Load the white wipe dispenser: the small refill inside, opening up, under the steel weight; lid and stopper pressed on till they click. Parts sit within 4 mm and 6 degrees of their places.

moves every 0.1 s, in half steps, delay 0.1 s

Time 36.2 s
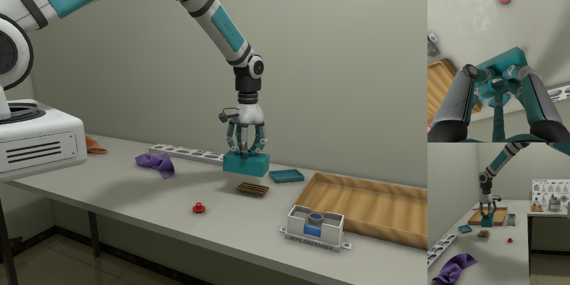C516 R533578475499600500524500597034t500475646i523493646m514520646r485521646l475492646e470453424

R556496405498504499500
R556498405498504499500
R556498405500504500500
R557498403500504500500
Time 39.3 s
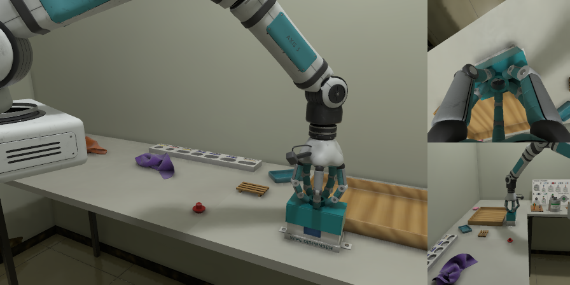C516 R566590422500600498532502595034t500475646i523492646m514519646r485520646l475492646e490463400

R497530498
R498522499
R498518499
R498516499i479503490m489485491r509481490l522508488
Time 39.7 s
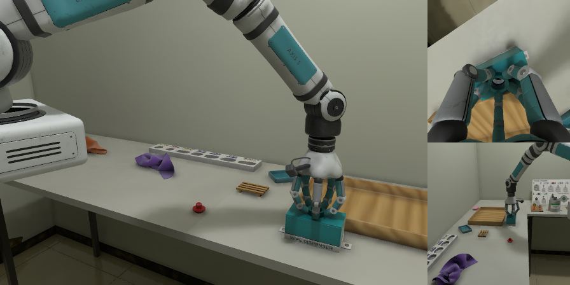C516 R566596422501600499532501595034t500474646i523492646m514519646r485520646l475492646e491466400

R497524498
R497530498t500515493i479507489m488484490r513482489l521507489
R497530498
hold
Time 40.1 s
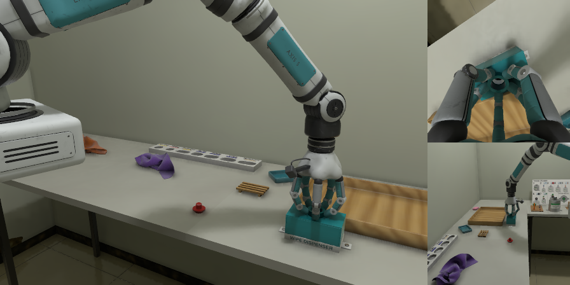C516 R566596422501600499532501595034t500474646i524492646m514519646r485520646l476492646e492467401

R497516498
R497506498
R497498498
R497494498
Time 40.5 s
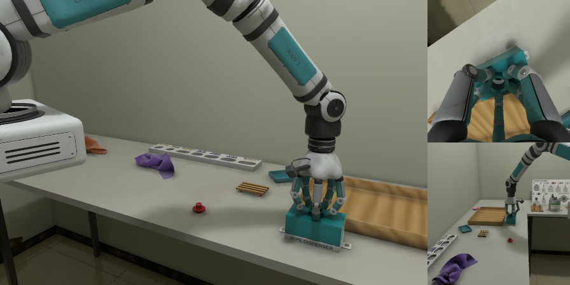C516 R566596422500600498532501595034t500474646i524493646m514519646r486520646l476491646e491467400

R498492499
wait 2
R498494499t500508497i489503495m494491495r507490495l511504495
R498496499t500499500i499500500m500499500r500499500l501500500
R498494499i501500500m500501500r500501500l499500500
R498488499m500501500
